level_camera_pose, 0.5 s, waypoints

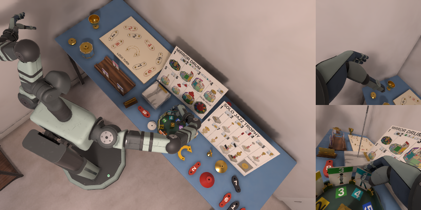R 221 1473 486, -56 82 11, -1 -14 99, 2, tips 13 30 104, 20 45 105, 5 43 105, -9 36 47. L -562 1097 822, 64 46 61, 66 8 -75, 81, tips 13 10 103, 18 -89 104, 3 -89 105, -11 -90 102. Base. Camera 1586, 8 94 33, 100 -9 0
R555868372444582511499486599002t500500500i500500500m500500500r500500500 L359774455564546561566508425081t500500500i500500500m500500500r500500500 B500500500

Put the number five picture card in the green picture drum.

R555868371444582511499486599026t500489500i500512500m500514500r500498506
